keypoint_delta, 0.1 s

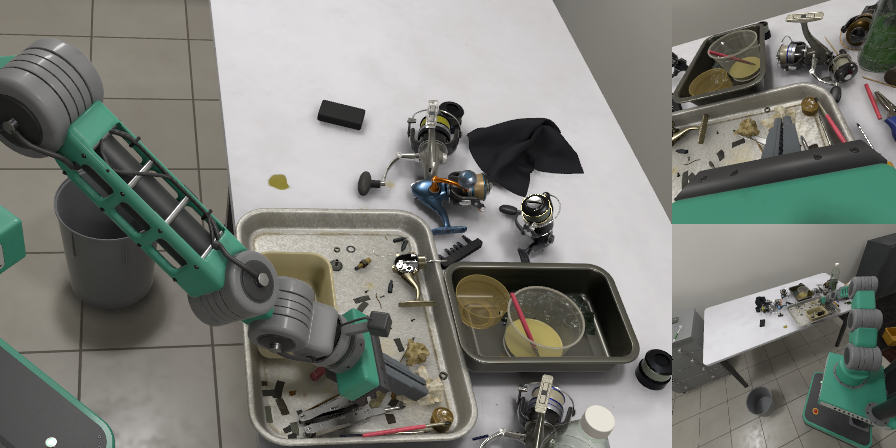R 263 1058 730, 76 64 10, 13 0 -99, 2. Camera 1827, 10 71 69, 99 -14 0

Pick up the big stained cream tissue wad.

R500500500500500505501500496
